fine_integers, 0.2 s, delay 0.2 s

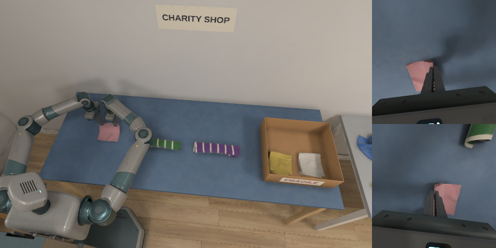R 695 -69 877, -4 11 -99, -100 0 4, 4. L 695 32 876, -4 -12 -99, 100 0 -4, 3. Base. Camera -106 -676 2245, 53 7 -85, 10 -99 -2
69517,-6869,87651,-21761,21863,1695,375,69518,3169,87581,21720,21849,-1797,309,0,0,0

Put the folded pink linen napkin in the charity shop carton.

69339,-6858,88348,-21755,21863,1722,571,69299,3084,88280,21749,21883,-1696,338,3,0,0
